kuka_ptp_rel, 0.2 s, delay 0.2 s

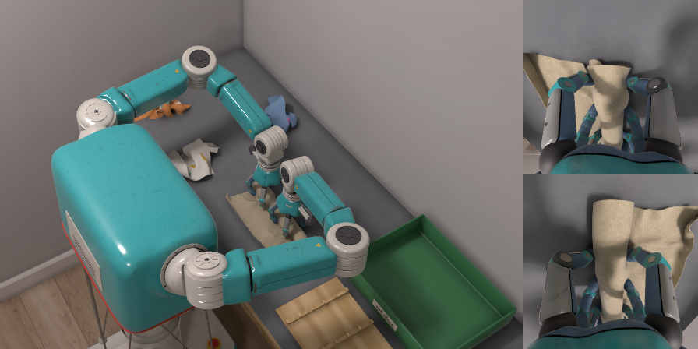R joints 86 39 -81 104 -90 81 129, 416 -88 14, -6 2 -100, -67 74 5, 55, tips 0 -34 123, 32 0 124, 0 35 124, -32 0 123. L joints 97 30 -90 95 -83 73 124, 419 28 14, -5 -1 -100, 75 66 -5, 51, tips 0 32 123, 35 0 124, 0 -32 123, -34 0 123. Torso joints 316. Base. Camera -270 -937 1484, 37 53 -76, 83 -55 2

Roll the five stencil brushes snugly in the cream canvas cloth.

R: PTP_REL {A1 0.07, A2 0.21, A3 0.09, A4 0.20, A5 0.12, A6 0.09, A7 0.00}
R: GRIP(40.6)
L: PTP_REL {A1 0.12, A2 0.11, A3 0.08, A4 0.17, A5 0.09, A6 0.09, A7 0.08}
L: GRIP(35.9)
